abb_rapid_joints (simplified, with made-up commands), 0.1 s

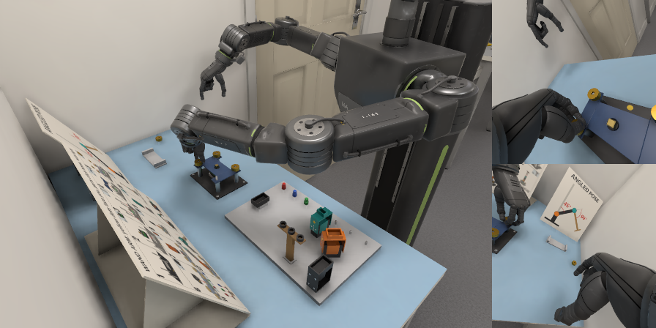R joints 117 83 -109 123 73 -67 43, 472 -341 151, 0 0 -100, 100 0 0, 42, tips 13 2 105, 12 76 106, 5 37 62, -8 34 56, -18 33 50. L joints 82 3 -84 52 110 -64 -52, 571 -102 53, -1 -1 -100, 7 100 -1, 3, tips 22 -37 101, 20 -50 105, 5 -55 105, -9 -36 47, -18 -35 43. Torso joints 567. Base. Camera 634 656 557, -21 -79 -57, -96 29 -4
T_ROB_R: MoveAbsJ [117.1,83.1,-108.5,122.6,72.6,-67.1,43.0], v10, fine, tool0;
T_ROB_R: g_MoveTo 41.9;
T_ROB_R: Set_thumb [12.7,2.1,104.5];
T_ROB_R: Set_index [12.2,76.4,105.5];
T_ROB_R: Set_middle [4.9,36.7,62.1];
T_ROB_R: Set_ring [-8.2,33.6,55.7];
T_ROB_R: Set_little [-17.6,33.2,50.0];
T_ROB_L: MoveAbsJ [82.1,3.0,-84.2,51.8,109.7,-64.0,-52.4], v10, fine, tool0;
T_ROB_L: g_MoveTo 3.2;
T_ROB_L: Set_thumb [22.4,-36.9,100.6];
T_ROB_L: Set_index [20.1,-50.0,104.7];
T_ROB_L: Set_middle [4.6,-55.3,105.5];
T_ROB_L: Set_ring [-8.9,-35.8,46.8];
T_ROB_L: Set_little [-18.4,-34.9,42.6];
Set_torso [567.4];
Set_base [0.0,0.0,0.0];

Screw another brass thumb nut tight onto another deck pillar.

T_ROB_R: MoveAbsJ [117.1,83.0,-108.6,122.5,72.6,-67.1,43.0], v10, fine, tool0;
T_ROB_R: g_MoveTo 42.2;
T_ROB_R: Set_thumb [12.6,2.1,104.5];
T_ROB_R: Set_index [13.2,77.4,105.5];
T_ROB_R: Set_middle [4.9,36.7,63.1];
T_ROB_R: Set_ring [-8.3,33.5,55.6];
T_ROB_R: Set_little [-17.4,33.3,50.1];
T_ROB_L: MoveAbsJ [82.1,3.0,-84.2,51.3,109.6,-64.3,-52.7], v20, fine, tool0;
T_ROB_L: g_MoveTo 0.0;
T_ROB_L: Set_thumb [15.4,-41.3,98.9];
T_ROB_L: Set_index [18.7,-42.4,101.8];
T_ROB_L: Set_middle [4.6,-46.3,102.2];
T_ROB_L: Set_ring [-9.1,-36.0,46.5];
T_ROB_L: Set_little [-18.0,-34.9,42.6];
Set_base [-0.3,0.0,0.0];
